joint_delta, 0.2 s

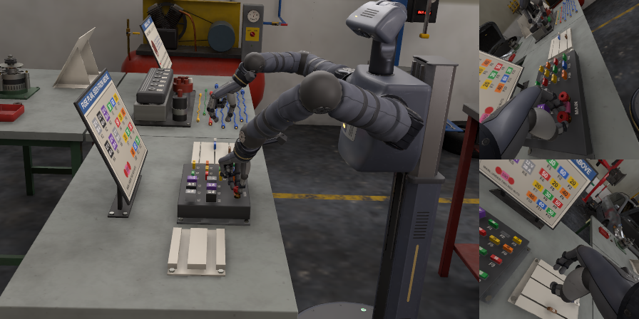R joints 96 78 -86 126 -113 74 -125, 480 -318 983, 0 0 -100, 100 -7 0, 23, tips 14 28 124, 24 66 125, 6 65 125, -10 40 66, -22 39 60. L joints 119 32 -136 115 105 -18 -3, 461 57 884, 0 0 -100, -34 94 0, 16, tips 16 -30 124, 24 -62 125, 6 -61 125, -10 -43 56, -22 -42 51. Torso joints 630. Base. Camera 657 1615 1554, -12 -93 -35, -99 11 5

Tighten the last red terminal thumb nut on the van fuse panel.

R500499500499500500500499t500500500i500500500m500500500r500500500l500500499 L378561655450582352269485t500483494i499507498m500505498r500500500l501501501 B500500500
